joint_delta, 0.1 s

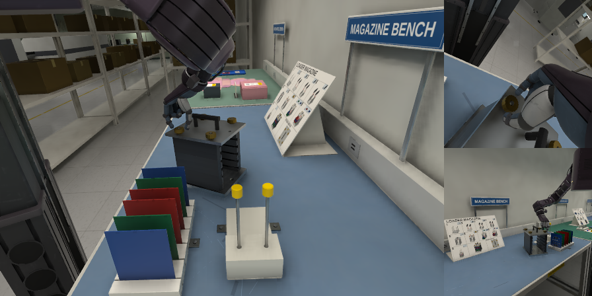R joints 35 42 -73 109 82 -68 -75, 280 -62 188, 1 1 -100, -64 77 0, 21, tips 13 17 104, 13 63 105, 5 37 62, -8 34 56, -18 33 50. Torso joints 929. Base. Camera 78 -677 415, 43 80 -43, 87 -49 -6

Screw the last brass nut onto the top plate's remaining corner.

R510499477490500517497499t500500500m500500500r500500500l500500500 B500500500
